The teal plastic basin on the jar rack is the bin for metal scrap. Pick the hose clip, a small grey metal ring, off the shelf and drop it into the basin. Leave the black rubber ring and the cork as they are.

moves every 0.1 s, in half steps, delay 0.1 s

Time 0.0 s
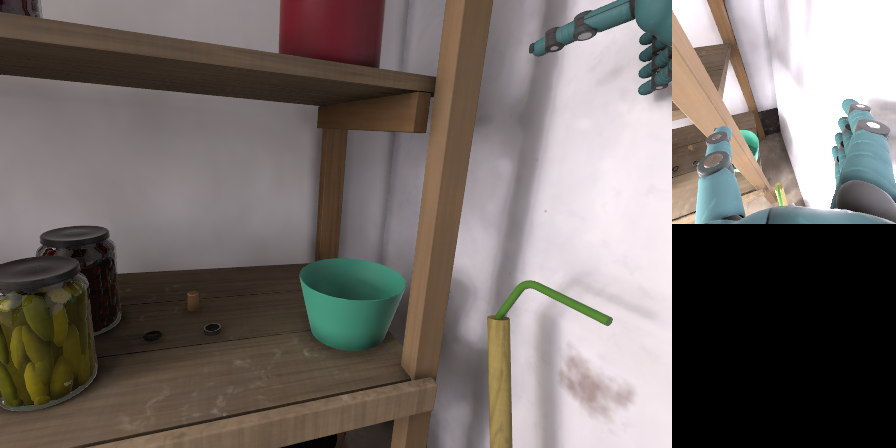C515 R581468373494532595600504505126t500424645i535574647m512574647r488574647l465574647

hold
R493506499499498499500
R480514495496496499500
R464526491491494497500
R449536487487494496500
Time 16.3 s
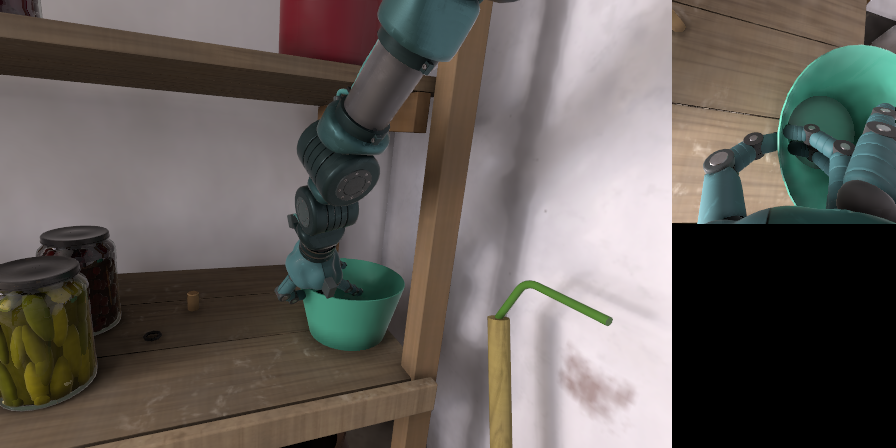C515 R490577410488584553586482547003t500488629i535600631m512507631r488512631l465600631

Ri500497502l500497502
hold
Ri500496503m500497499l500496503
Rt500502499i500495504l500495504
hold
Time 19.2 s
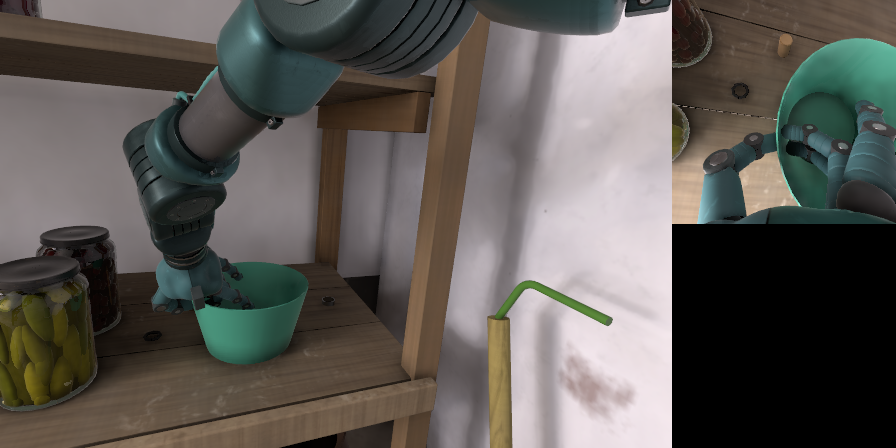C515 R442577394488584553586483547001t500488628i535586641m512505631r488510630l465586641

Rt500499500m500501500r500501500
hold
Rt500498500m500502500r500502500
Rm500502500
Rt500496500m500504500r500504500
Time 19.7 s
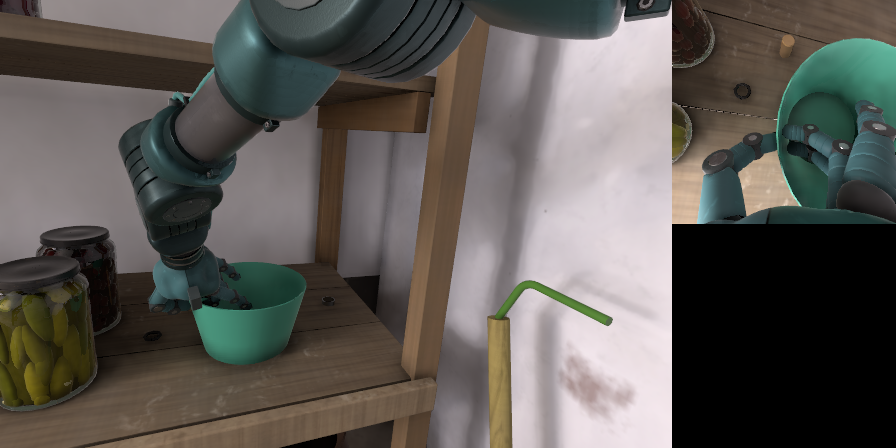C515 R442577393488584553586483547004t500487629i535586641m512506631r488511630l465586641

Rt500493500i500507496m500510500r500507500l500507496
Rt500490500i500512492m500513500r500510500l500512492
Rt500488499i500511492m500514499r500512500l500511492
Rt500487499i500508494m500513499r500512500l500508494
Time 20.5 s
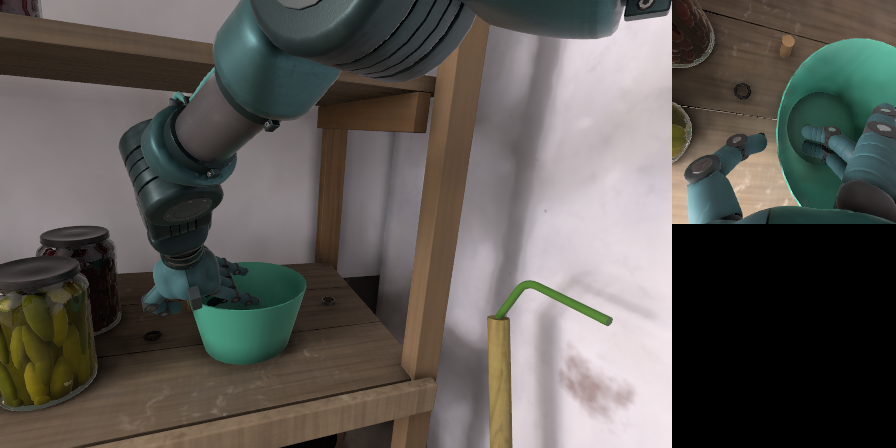C515 R442577393488584553586483547039t500471628i535600632m512527631r488528631l465600632

Rt500499501i500503498l500503498
R500496500
R496484499i500503497l500503497
R493468496i500502498l500502498
R490454493
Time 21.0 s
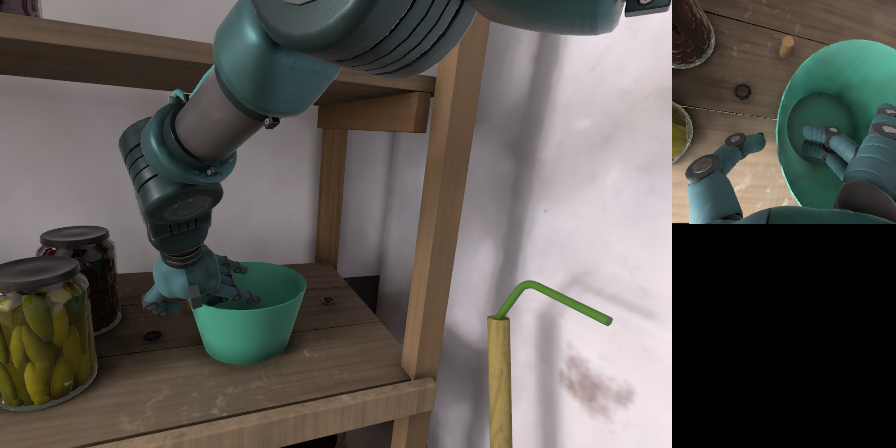C515 R442576393488584553586483547040t500470628i535601631m512528631r488528631l465601631

R489446495
R489448495
R491458494
R496476496
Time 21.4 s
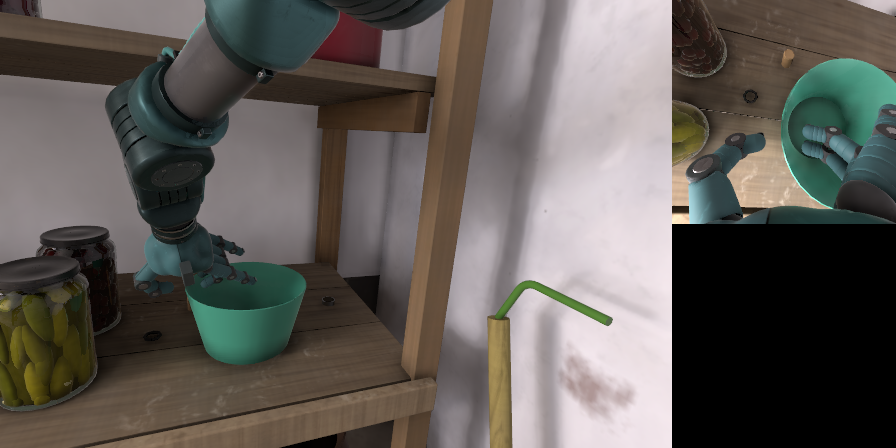C515 R439567392488584553586483547040t500470628i535602629m512528631r488528631l465602629

hold
hold
hold
Rt500497503m500503503r500503503
Rt500486513m500514512r500514512
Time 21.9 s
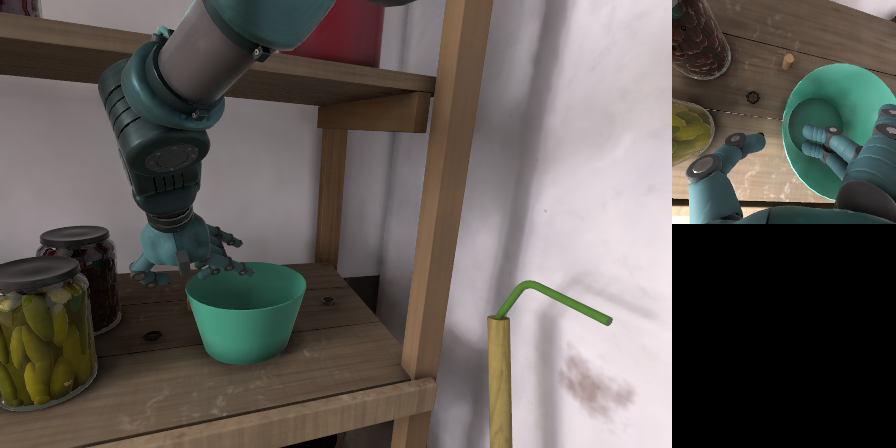C515 R439562392488584553586483547040t500470628i535603629m512528631r488528631l465603629

Rt500470517m500531516r500531516
Rt500463514m500539512r500539512
Rt500467506m500527505r500526505
hold
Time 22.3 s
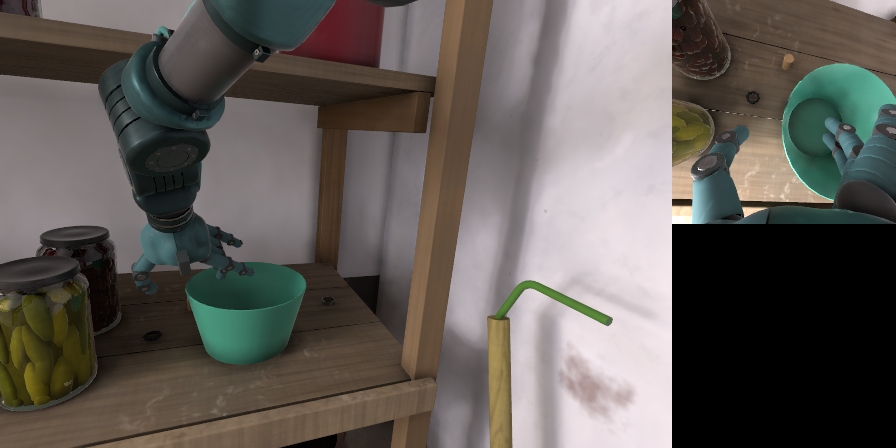C515 R439562392488584553586483547105t500441646i535603629m512564647r488564647l465603629

Rt500488498m500506499r500506499
hold
Rt500499499m500500499r500500499
R507498507t500504500m500495500r500495500
R519494515501502501500t500507499m500492500r500491500
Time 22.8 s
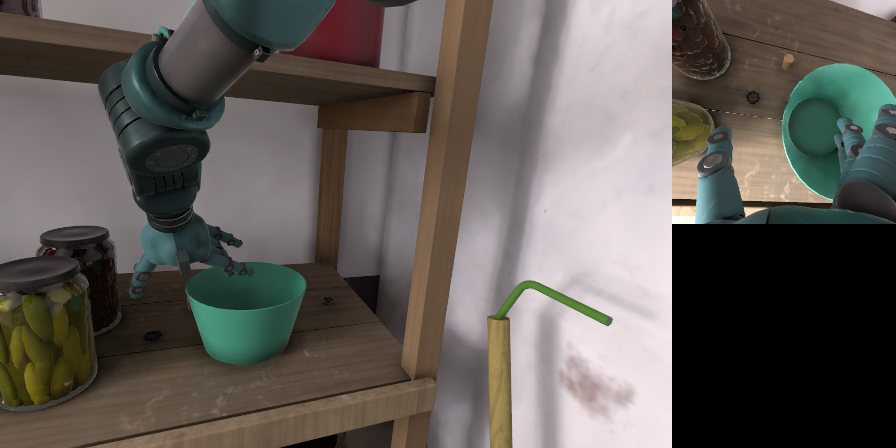C515 R439562392488584553586483547126t500425645i535603629m512572647r488572647l465603629

R536490526501502504500t500509499m500490500r500490500
R549488533501504504500t500510499m500490500r500489500
R564486546503506506500t500509500m500489500r500489500
R574488553506506506500t500508500m500489500r500489500
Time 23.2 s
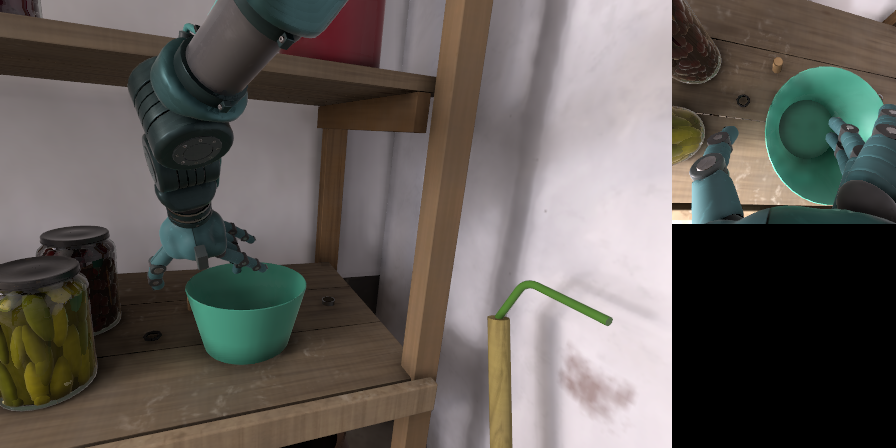C515 R445561397487583554588484546108t500434645i535603629m512561647r488560647l465603629

R586490558507506507500t500507500m500489500r500489500
R584494557507506507500t500507500m500489500r500489500
R587496559510506507500t500508499m500489500r500489500
R587500559510506507500t500509499m500488500r500488500
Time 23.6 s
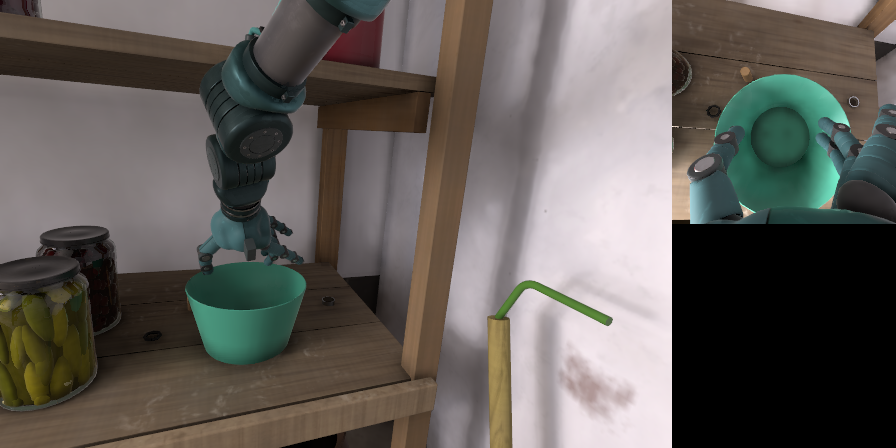C515 R459559406486580558590486542090t500441645i535603629m512549647r488549647l465603629

R584502559509504506500t500510499m500488500r500488500
R586502561509504506500t500510500m500488500r500488500
R583504561509504506500t500511500m500495500r500495500
R582508562507504504500t500511500m500495500r500495500
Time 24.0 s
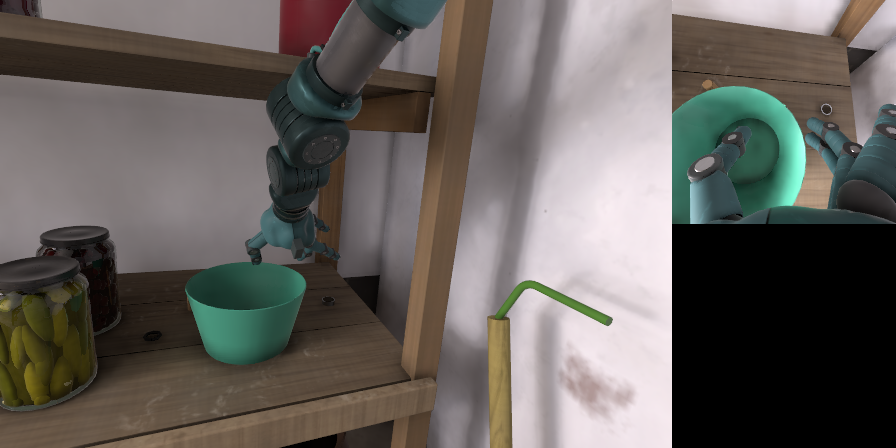C515 R479559420484575564592487537065t500450644i535603629m512534647r488533647l465603629

R577522564t500510500m500496500r500497500
R572536564t500511500
R559556560501498499500t500511500
R546572553503496497500t500503499i500499501m500496499r500496499l500499501
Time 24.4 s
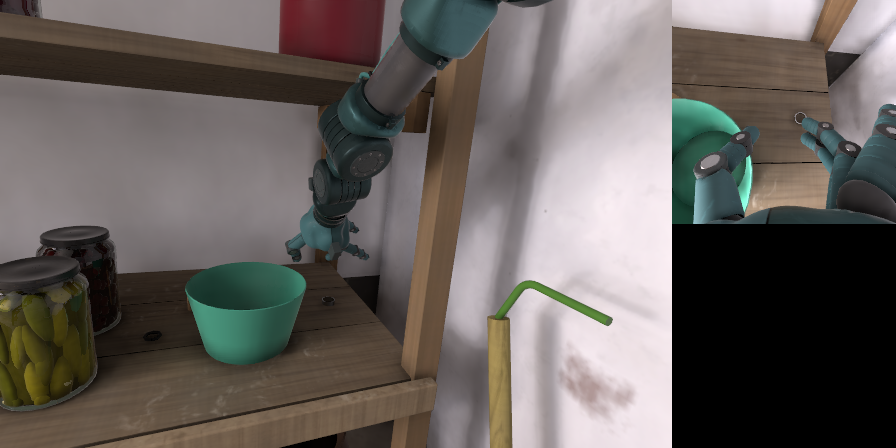C515 R494563433484573566593488535050t500461645i535603629m512529647r488529647l465603629

R532584548504494496500t500501500m500499500r500499500
R519588546504494496500t500502500i500501500l500501500
R509578539506494497500t500502500r500500501
R503560534507496498500t500505499i500498502m500497499r500497499l500498502
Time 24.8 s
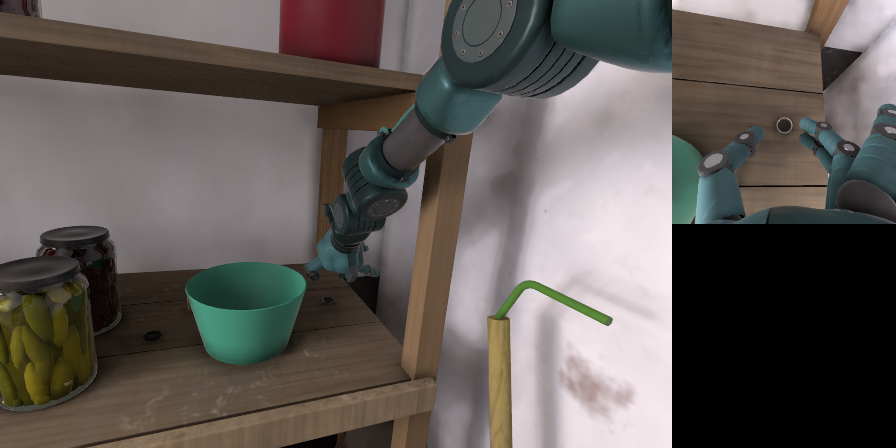C515 R502579443484572567591485538044t500465644i535602629m512527647r488527647l465602629

R499540527506496500500t500502500i500499500m500501500r500501500l500499500
R499530518t500502500
R500518511503498500500t500502500i500502498r500502500l500502498
R499512504i500502498l500502498
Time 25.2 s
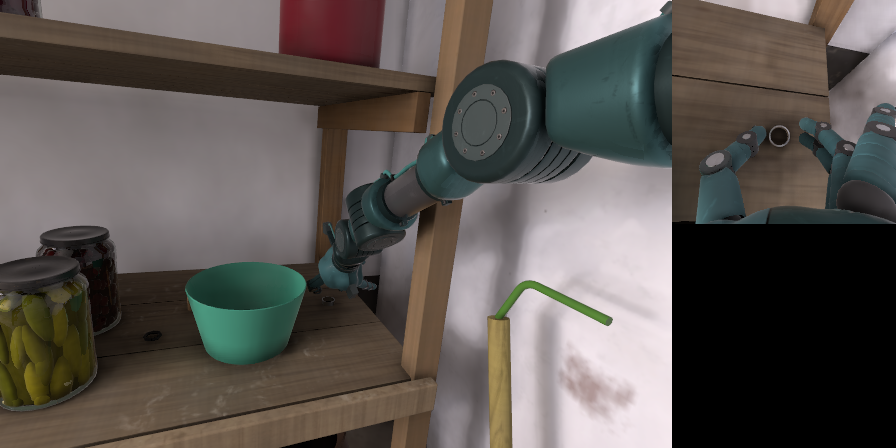C515 R502588449483571569590483540041t500468644i535600632m512527646r488527647l465600632

R500506503
R500502503501500501500
hold
R500500500i500503498l500503498
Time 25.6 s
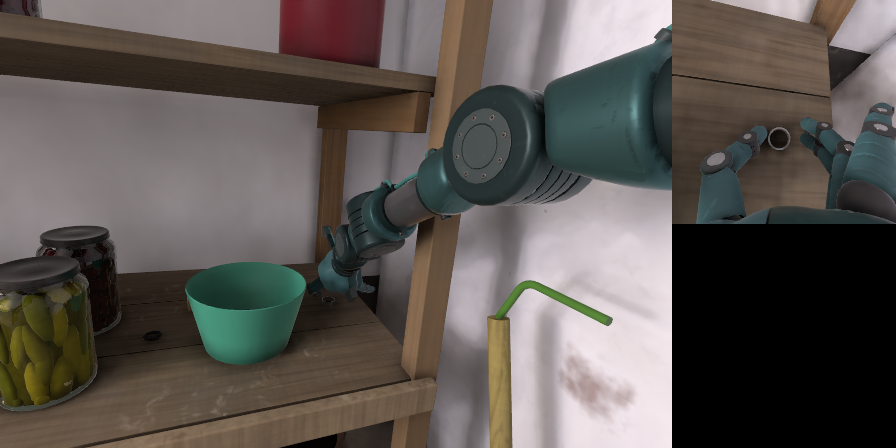C515 R502590450482570569590483541041t500469644i535598633m512528647r488528646l465598633

hold
R499502499i500504496l500504496
R499504496
R498508493
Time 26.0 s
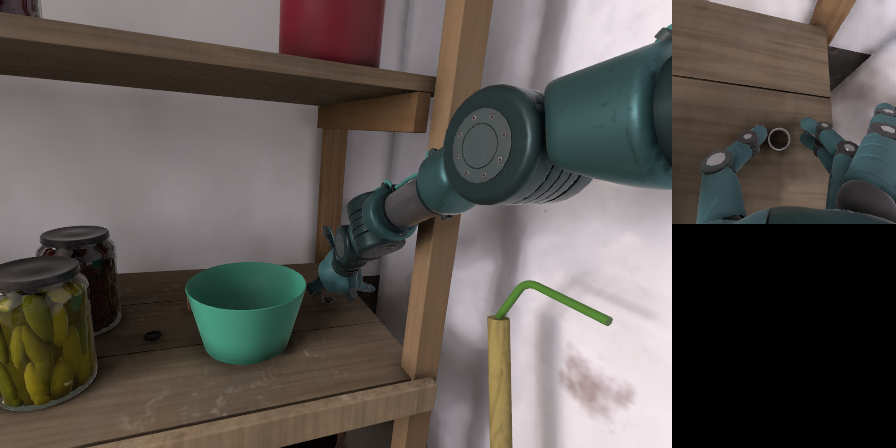C515 R502590450482570570590483541040t500469644i535600631m512528647r488528646l465600631

R500508494
R499510496
R500512497
R500512500
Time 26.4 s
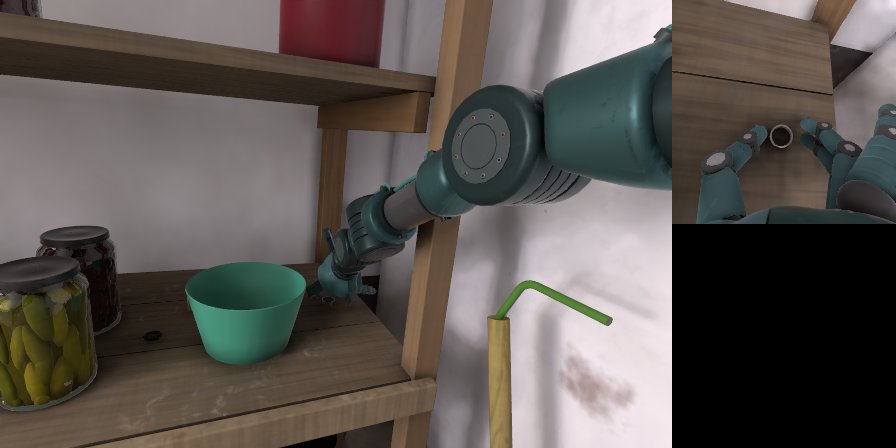C515 R502592449482570570590483540040t500469644i535602629m512528647r488528646l465602629

R500512500
R500514500
R500512500
R500512500
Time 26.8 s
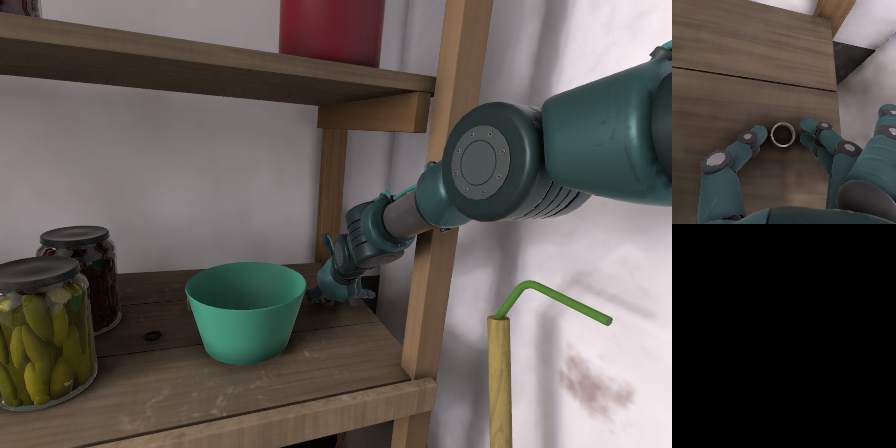C515 R502594449482570569590483541040t500469644i535602629m512528647r488528646l465602629

R500500500
hold
Rt500499501
R501502499
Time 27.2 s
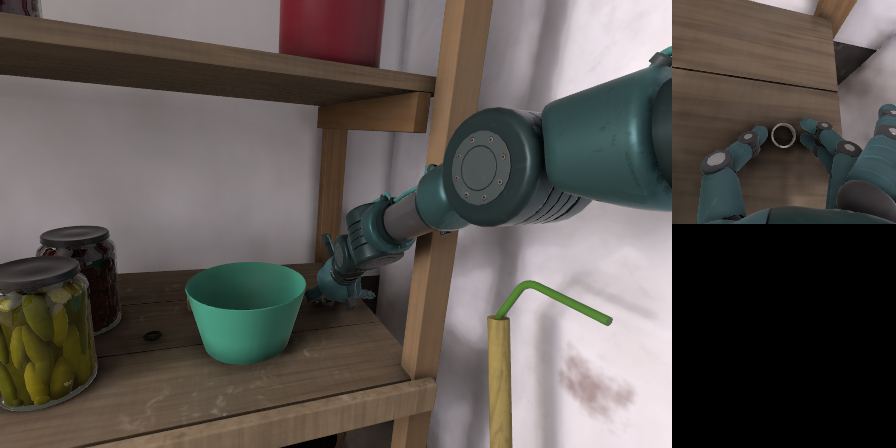C515 R502594449482570569590483541040t500470644i535602629m512528647r488528646l465602629

hold
hold
R500502500t500502500m500498500r500498500
R500504500t500505500m500494500r500495500
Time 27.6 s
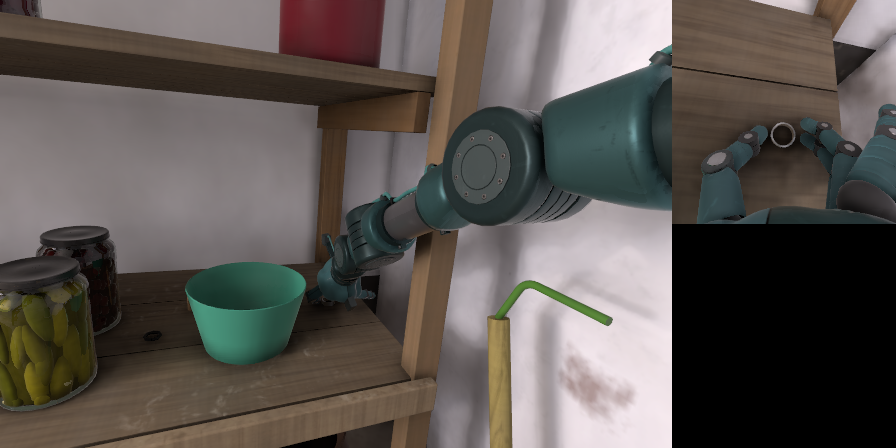C515 R502594449482570570590483541040t500470644i535602629m512528647r488528646l465602629

R500506500t500509500m500491500r500492500
R501508499t500512500m500489500r500490500
Rt500512500m500493500r500489500
Rt500504499i500499501m500497499r500498499l500499501
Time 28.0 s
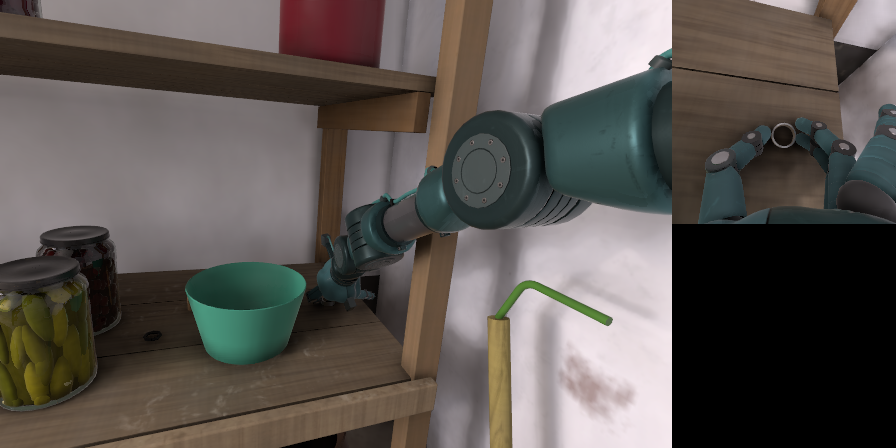C515 R501595449482569570590483541027t500475644i535602629m512520647r488521646l465602629

Rt500505498i500496503m500498498r500496498l500496503
R503504500t500507497i500494505m500496498r500493497l500494505
R503498500i500494505l500494505
R503488500t500507498i500494505m500496500r500491498l500494505
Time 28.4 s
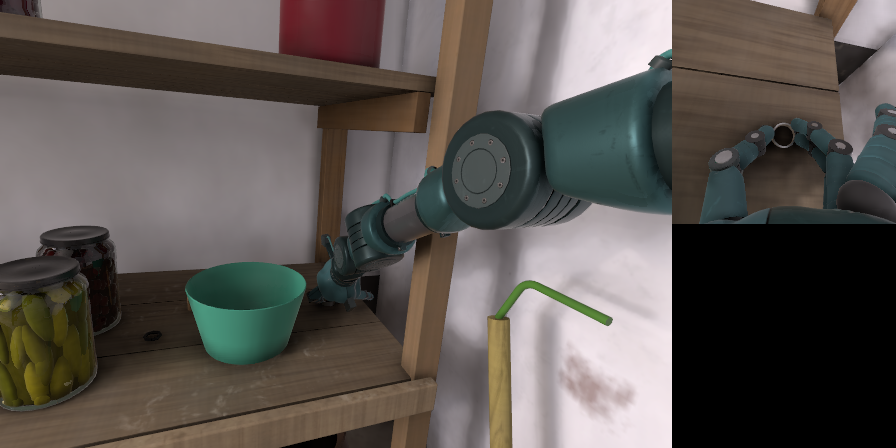C515 R501595449482569570590483541021t500478644i535599632m512515645r488521646l465599632

R500478500t500506498i500494505m500498500r500492498l500494505
R500474500t500503499i500493504m500501501r500496499l500493504
R500476500t500501500i500493504l500493504
R500478500t500501500i500494504m500500501r500500501l500494504
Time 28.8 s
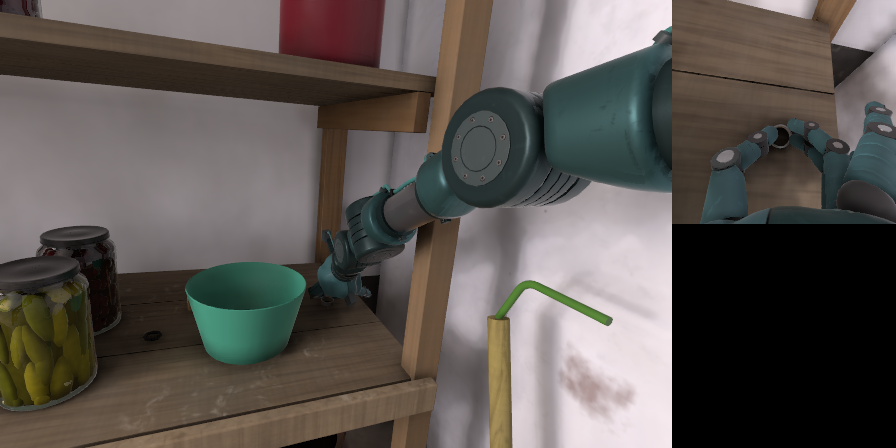C515 R502591449482570570590483541012t500483643i535592637m512512645r488514645l465592637

R500486500t500498501i500513490m500501501r500502501l500513490
Rt500501502m500500501r500498501
Rt500499501i500512491r500500501l500512491
R500500500t500498501i500506496r500501500l500506496
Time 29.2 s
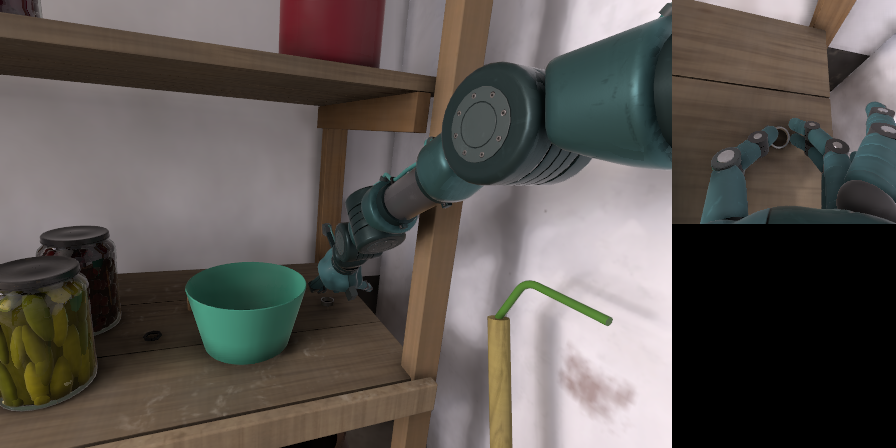C515 R502588449482570570590483541014t500483643i535597633m512514646r488515646l465597633

Rt500501500r500499500
Rt500496503m500504502r500503502
Rt500480506m500521505r500517504
Rt500462506i500501499m500538505r500535506l500501499
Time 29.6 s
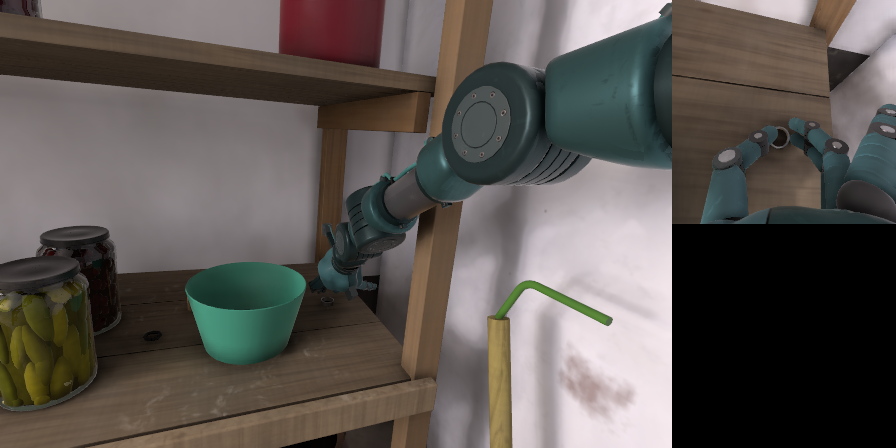C515 R502588449482570570590483541014t500482644i535603629m512514647r488515646l465603629

Rt500452500m500545500r500545501
Rt500458497r500535498
Rt500469494m500525495r500526495
Rm500516496r500516495
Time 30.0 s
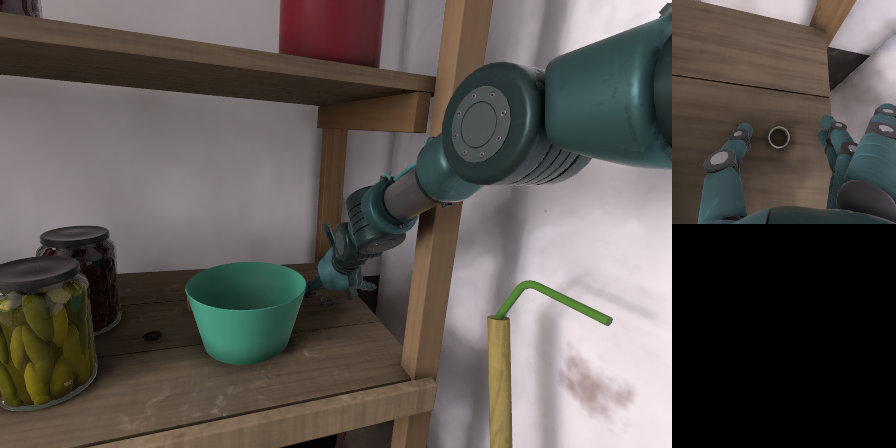C515 R502588449482570570590483541096t500443650i535601630m512558651r488558651l465601630

Rt500489496r500510497
Ri500501499m500503498r500504498l500501499
Rt500500498m500497499r500497499
R500500500499500499500t500505499m500493500r500493500
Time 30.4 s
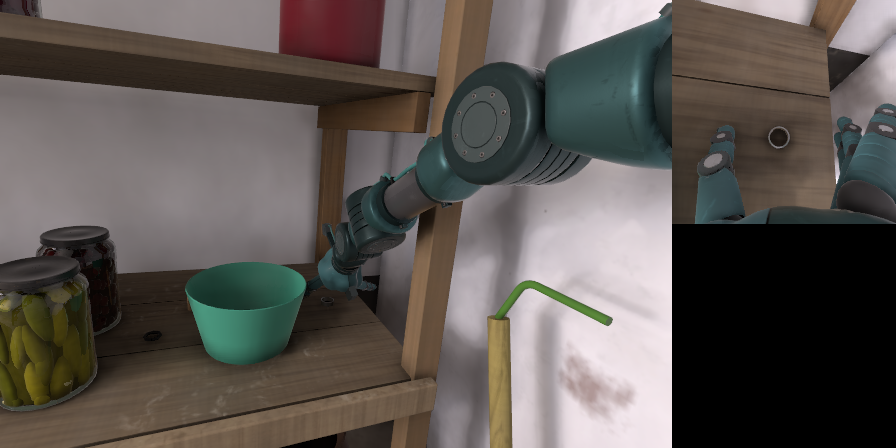C515 R502588449482570570590483541126t500427646i535601630m512573647r488573647l465601630

R499500499496500499500t500508499m500491500r500491500
R497498497494498497500t500509499m500490500r500490500
R497498497494498497500t500509499m500489499r500489499
R499498499494498497500t500508500m500489500r500489500
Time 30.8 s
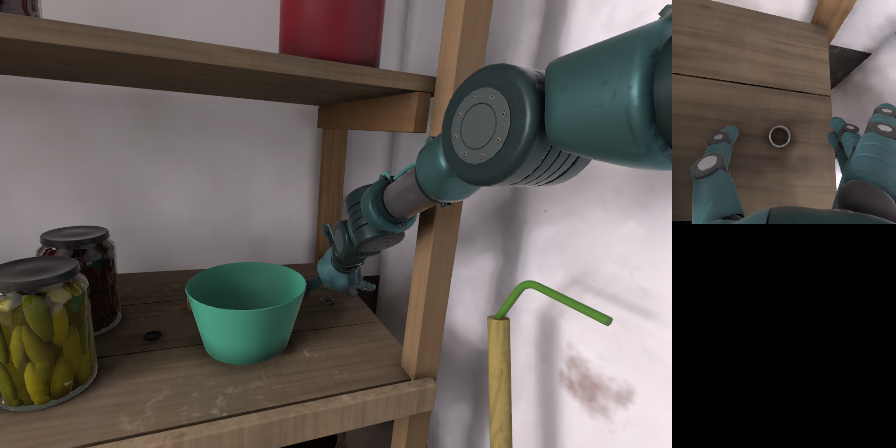C515 R502588448482571568590483541113t500433645i535601631m512564647r488564647l465601631

R500500497494498497500t500507500m500489500r500489500
R499500499496498496500t500507500m500489500r500489500
R499500501t500507499m500489496r500489496
R497504503501496499500t500508500m500489492r500489492
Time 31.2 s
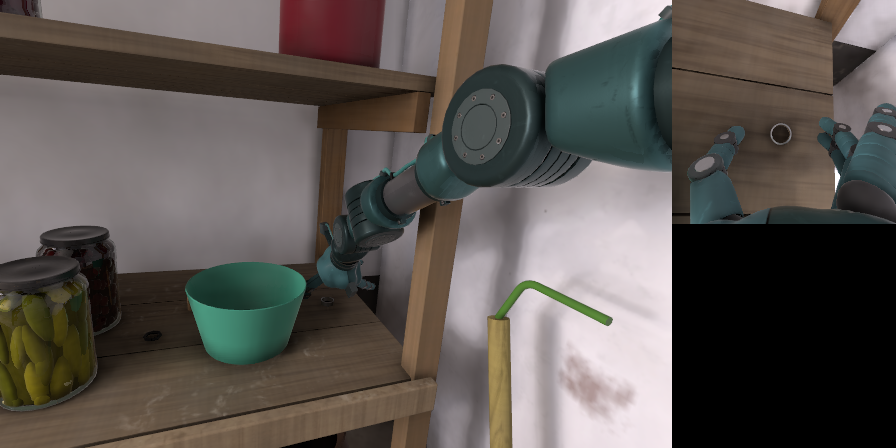C515 R501588448483574565588482543089t500442645i535601631m512549647r488549647l465601631

R497504506506496500500t500509499m500489488r500489488
R499506504507496501500t500510498m500490487r500490487
R499506504507498501500t500511494m500491491r500491491
R500504506507498501500t500511491m500497496r500496496
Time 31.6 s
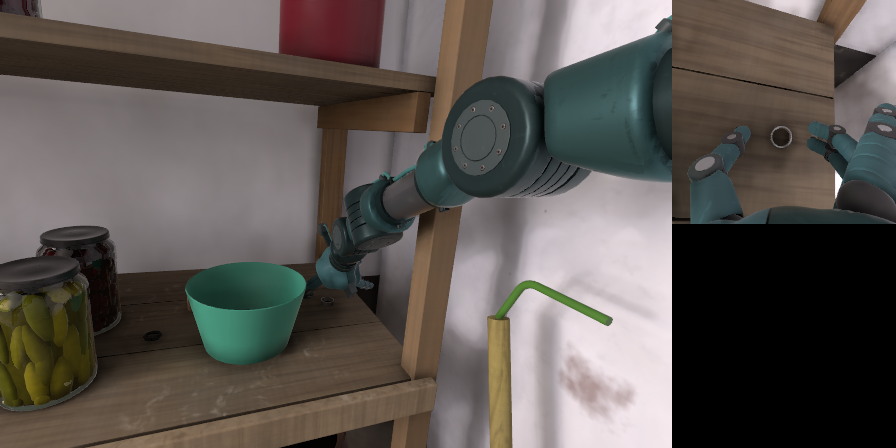C515 R501589449482573566587481545066t500450644i535601631m512534635r488534635l465601631

R499504504507498501500t500510489m500497499r500497499
R501504504509498503500t500509488
R500506503509498503500t500509491
R499504504507498501500t500502500m500498499r500498499
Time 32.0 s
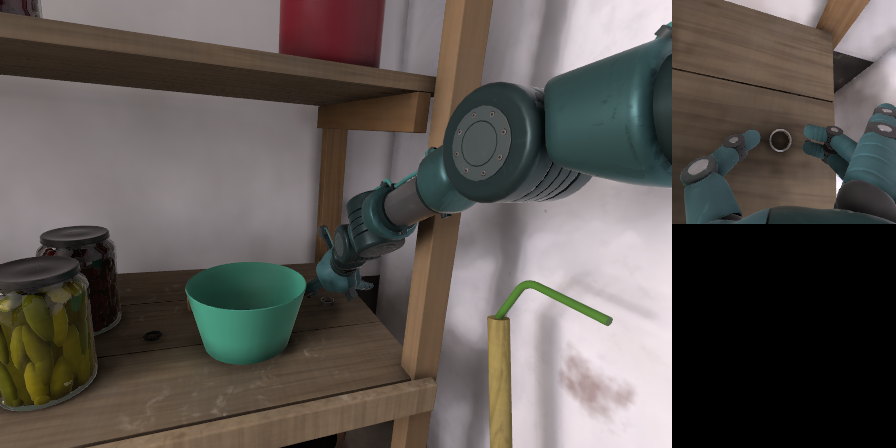C515 R501590450480569570587479545047t500464634i535601631m512529631r488529631l465601631

R499504504507498501500t500495504m500499500r500499500
R499504504507498501500t500498500
R500506503506500503500t500503497
R500504503506500503500
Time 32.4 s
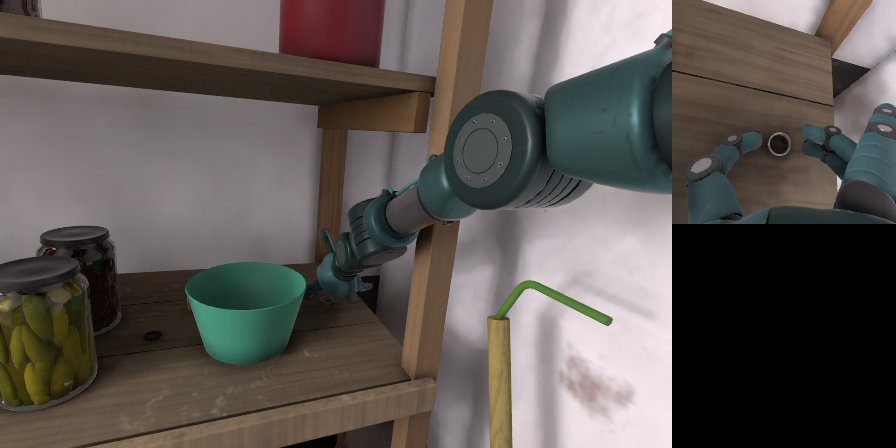C515 R501591451479565573586478545045t500465632i535601631m512528631r488528630l465601631

Rt500501499m500499500r500499500
R500500500503498500500t500498500m500501500r500501500
Rt500501500
Rt500503500i500502498m500501500r500501500l500502498
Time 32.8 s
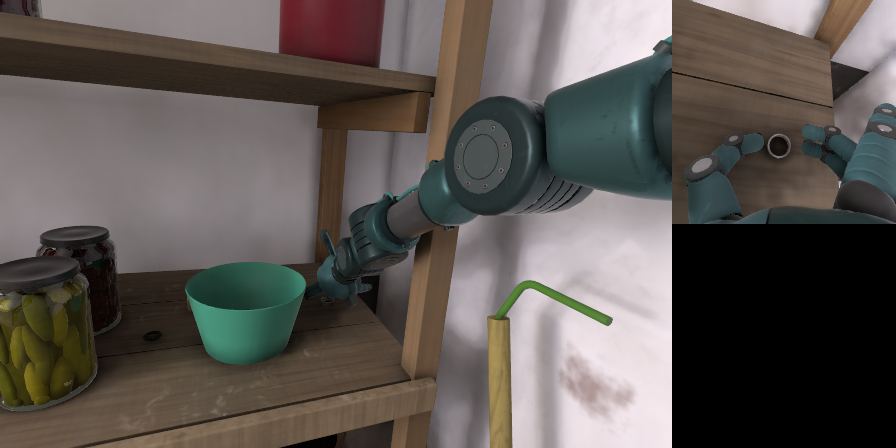C515 R500591451478563575586477545042t500467629i535601631m512527631r488527631l465601631

R500502500
hold
Ri500503497l500503497
hold
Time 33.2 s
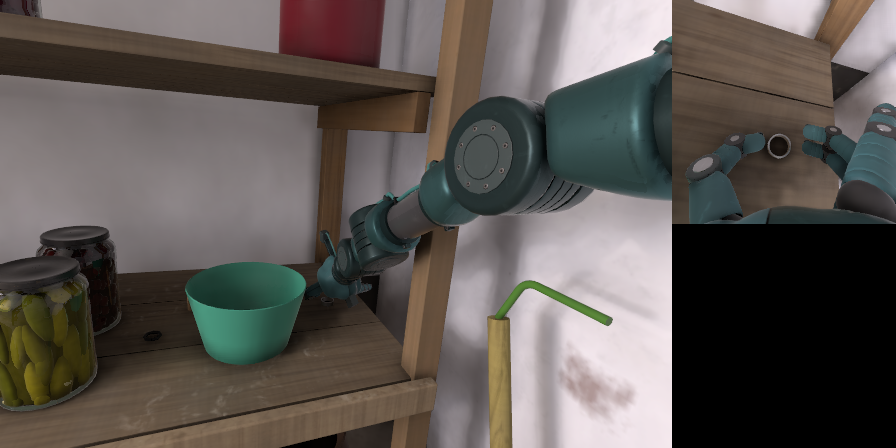C515 R500591451477562575586477545041t500469629i535600631m512528631r488528631l465600631

R501506501
R501510501
R501514501
R499510501
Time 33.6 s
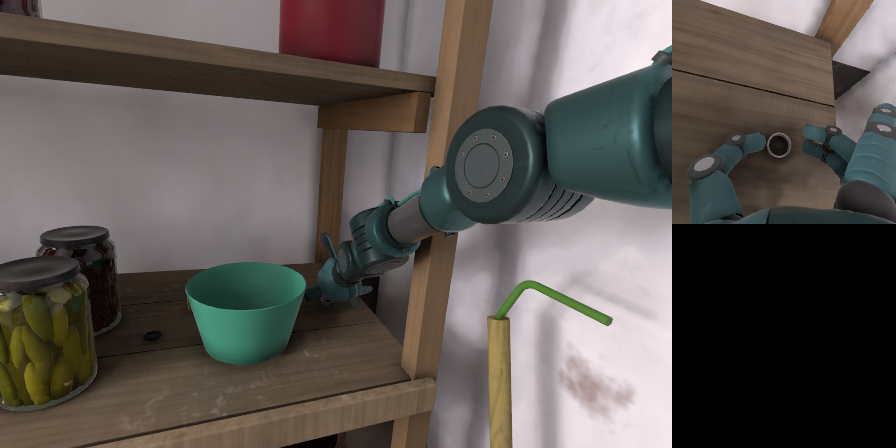C515 R501592451477563575586477545040t500470629i535601631m512528631r488528631l465601631

R500514500
R500512500
R500512500
R500512500
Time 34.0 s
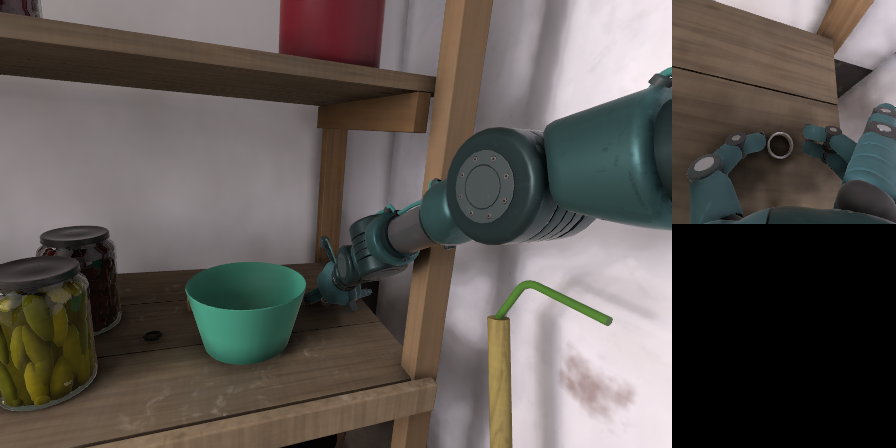C515 R501595451477562575586477545040t500470629i535601631m512528631r488528631l465601631

R500512500
R500512500
R501512499
R500500500
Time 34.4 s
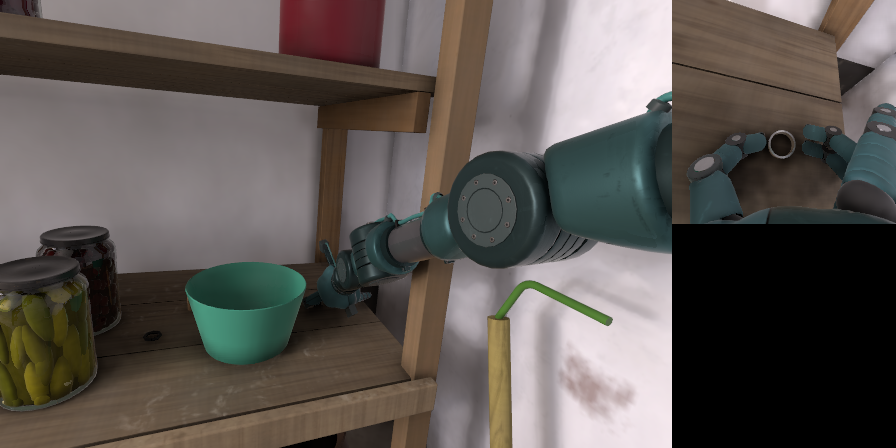C515 R501597451477562575586477545040t500470629i535601631m512528631r488528631l465601631

Rt500499500
hold
hold
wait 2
R500502500t500501500i500502498m500498500r500498500l500502498
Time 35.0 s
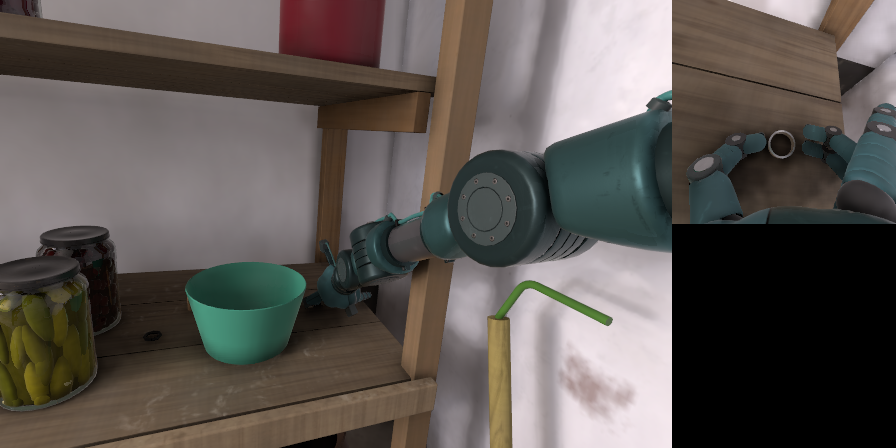C515 R501597451477563575586478545040t500470628i535601631m512528631r488528631l465601631

R500504500t500505500m500495500r500495500
R501506499t500509500m500491500r500491500
R501508499t500511500m500489500r500489500
Rt500510500m500489500r500489500
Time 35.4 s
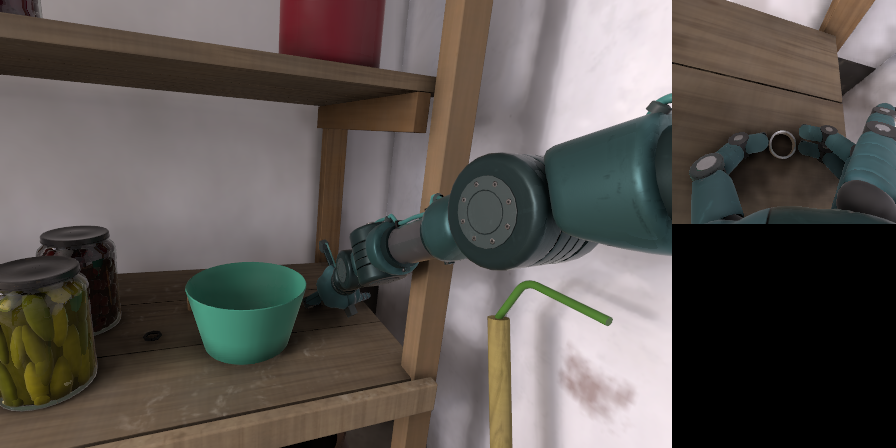C515 R500597451477562575586478545030t500474629i535600632m512522631r488522631l465600632

Rt500509500m500495500r500495500
Rt500497499m500500499r500499499
R504506499t500498497i500502498m500500499r500496497l500502498
R501498499t500500497i500499501m500499499r500494497l500499501
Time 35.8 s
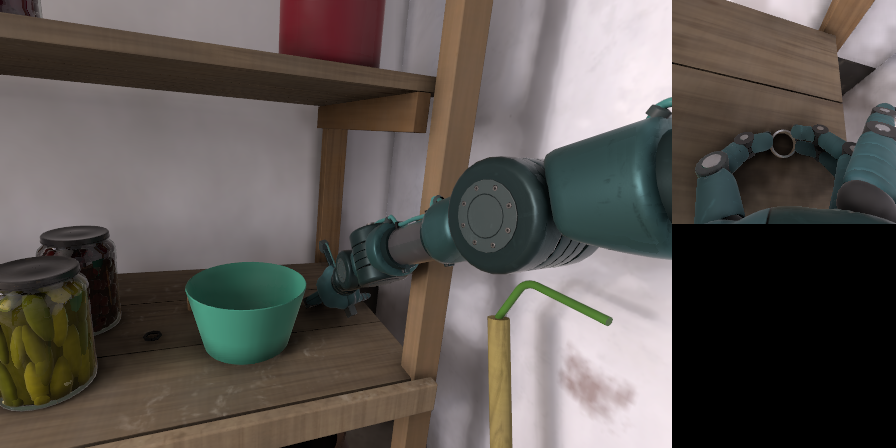C515 R500597451477562575586478545022t500478630i535600632m512515631r488520632l465600632

R501490499t500502497i500495504m500497498l500495504
R500480500i500493505m500498499l500493505
R501474501t500505498i500493505m500496499r500494498l500493505
R500474500t500504499i500493505r500495499l500493505
